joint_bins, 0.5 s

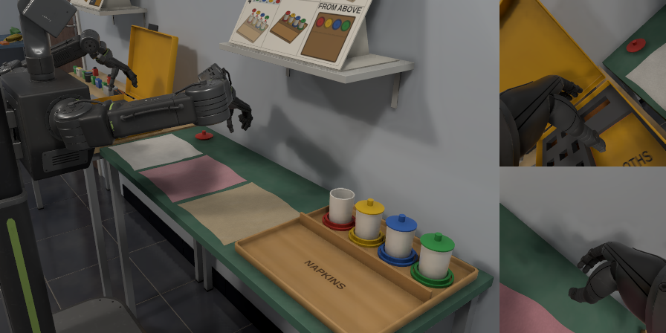R joints 103 37 -99 100 66 -71 68, 586 -117 131, -1 0 -100, 100 1 -1, 35, tips 12 15 104, 20 64 105, 6 63 105, -9 34 55, -18 32 50. L joints 134 98 -111 124 81 -78 27, 415 404 182, 0 0 -100, -100 0 0, 81, tips 13 10 103, 18 -89 104, 3 -90 105, -11 -90 102, -24 -88 86. Torso joints 608. Base. Camera -226 -1321 645, 53 74 -41, 81 -58 0

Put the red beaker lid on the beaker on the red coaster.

118 84 131 97 125 137 123 112 128 128 128 128 128 128 128 128 128 128 128 128 128 128 128 128 128 128 128 128 128 128 255 128 128 128 128 128 128 128 128 128 128 128 128 128 128 128 128 128 128 128
